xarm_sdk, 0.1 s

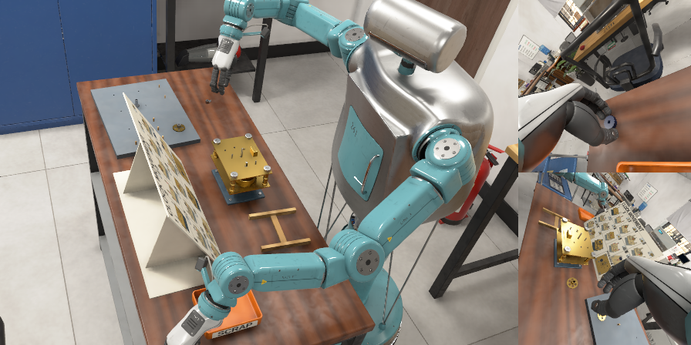R 449 -294 1031, 0 0 -100, 65 76 0, 25, tips 15 27 125, 23 67 125, 6 67 125. L 704 397 865, 0 0 -100, -87 -49 0, 29, tips 15 -25 124, 24 -69 125, 6 -70 125. Base. Camera 839 916 1892, -30 -67 -68, -94 30 12
right.set_servo_cartesian([449.0, -293.8, 1030.5, 179.9, 0.3, 139.6])
right.set_gripper_position(221)
right.move_thumb(14.9, 26.9, 124.6)
right.move_index(23.5, 67.1, 125.1)
right.move_middle(6.1, 66.6, 125.1)
left.set_servo_cartesian([703.6, 397.1, 864.9, 179.8, 0.2, -60.4])
left.set_gripper_position(257)
left.move_thumb(15.4, -25.3, 124.5)
left.move_index(23.7, -69.0, 125.1)
left.move_middle(6.1, -69.6, 124.9)
base.move(0.0, 0.0, 0.0)

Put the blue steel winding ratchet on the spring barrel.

right.set_gripper_position(220)
right.move_thumb(15.0, 26.9, 124.6)
right.move_middle(5.9, 66.3, 125.2)
left.set_servo_cartesian([703.6, 397.2, 864.8, 179.8, 0.2, -60.4])
left.set_gripper_position(190)
left.move_thumb(15.4, -30.3, 124.5)
left.move_index(23.7, -65.0, 125.1)
left.move_middle(6.1, -65.6, 124.9)
